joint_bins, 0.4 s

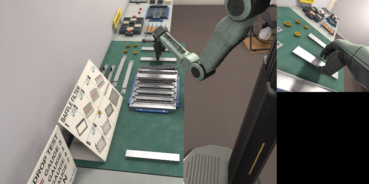R joints 40 16 88 -24 -76 42, 493 -432 45, 0 0 -100, 15 -99 0, 41, tips 20 26 149, 31 86 150, 8 86 150, -13 48 80. Torso joints 712. Base. Camera 194 909 976, 24 -70 -67, -96 -27 -6

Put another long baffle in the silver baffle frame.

128 127 116 126 140 134 90 128 128 128 128 128 128 128 128 128 128 128 128 128 128 128 128
